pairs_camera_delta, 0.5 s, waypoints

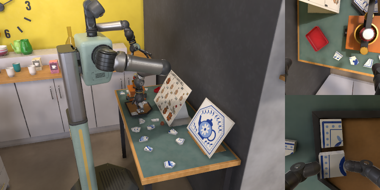R -22 116 1740, 1 90 43, -34 -40 85, 33, tips 0 -27 130, 23 104 128, 0 25 130, -23 102 129. L -24 -299 1942, 37 87 33, -91 40 -4, 126, tips 0 76 145, 23 -103 129, 0 -74 147, -23 -103 129. Base. Camera 903, -3 -90 -44

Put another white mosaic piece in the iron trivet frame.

R: position x=+0 y=+10 z=+6 rotation rx=+0.1 ry=+0.2 rz=-0.4 grip=-14 thumb thumb_x=+0 thumb_y=+17 thumb_z=-10 index index_x=+0 index_y=+0 index_z=+0 middle middle_x=+0 middle_y=-26 middle_z=-15 ring ring_x=+0 ring_y=+1 ring_z=-1 | L: position x=+0 y=+0 z=+0 thumb thumb_x=+0 thumb_y=+0 thumb_z=+0 index index_x=+0 index_y=+0 index_z=+0 ring ring_x=+0 ring_y=+0 ring_z=+0 | base forward=+0 left=+0 turn_left=+0.0
